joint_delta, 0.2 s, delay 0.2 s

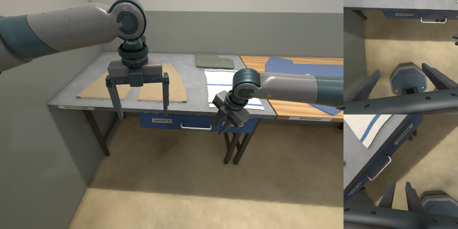R joints 91 53 -95 121 -104 79 -47, 576 -251 818, 25 4 -97, -86 -45 -24, 30. L joints 103 22 -83 108 105 -98 87, 520 42 977, 0 0 -100, 0 -100 0, 128. Torso joints 571. Base. Head -6 41. Camera 139 -10 1303, 74 -7 -66, -10 -100 0

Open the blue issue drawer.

R457431491431409482696500 L502500502499503498499500 T497 B500500500
